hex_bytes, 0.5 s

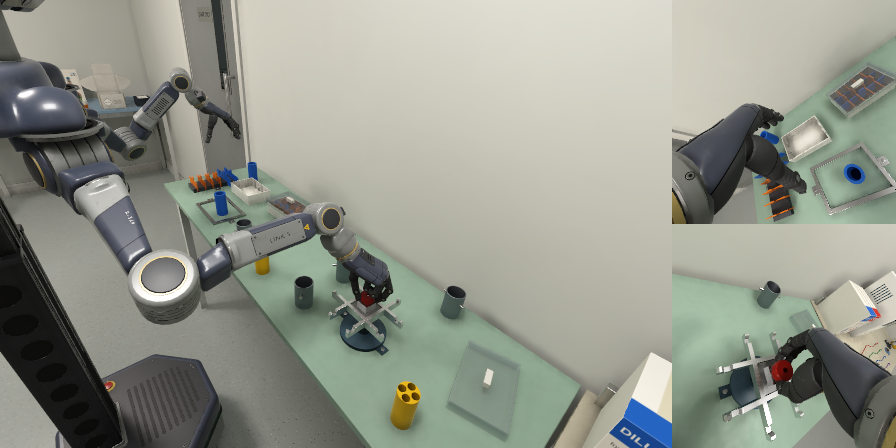R 105 529 565, 0 100 0, 100 0 -9, 26, tips 7 26 123, 25 64 125, 6 69 125, -10 42 56, -22 42 51. L -417 365 1221, 0 100 0, -78 0 -63, 96, tips 15 12 123, 21 -106 124, 4 -106 125, -13 -107 122, -28 -104 102. Base. Camera 657, 3 51 86, 100 -5 0

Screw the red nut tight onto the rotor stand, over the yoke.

8077FA8067FB80B7AFE2482E8027F58008008008008008008008008008008008008058057FC8008008000008008008008008008008008008008008008008008008008028007FD
